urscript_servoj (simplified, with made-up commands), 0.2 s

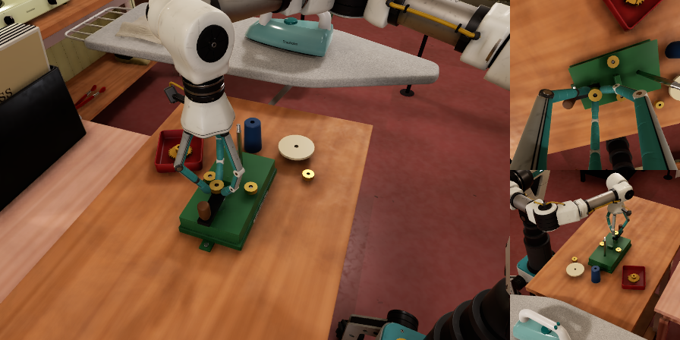R joints 106 18 -91 83 -83 92 17, 555 47 106, 0 0 -100, -67 -75 0, 22, tips 0 -17 199, 15 8 199, -15 9 199. Torso joints 243. Camera 286 424 598, 32 -64 -70, -90 -44 -1
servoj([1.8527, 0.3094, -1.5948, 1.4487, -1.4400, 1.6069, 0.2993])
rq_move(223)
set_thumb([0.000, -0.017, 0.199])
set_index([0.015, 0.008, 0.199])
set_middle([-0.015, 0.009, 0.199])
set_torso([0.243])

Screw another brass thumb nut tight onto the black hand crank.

servoj([1.8642, 0.3135, -1.6117, 1.4536, -1.4270, 1.5925, 0.8999])
rq_move(245)
set_thumb([0.000, -0.007, 0.195])
set_index([0.000, 0.001, 0.194])
set_middle([-0.001, -0.001, 0.194])
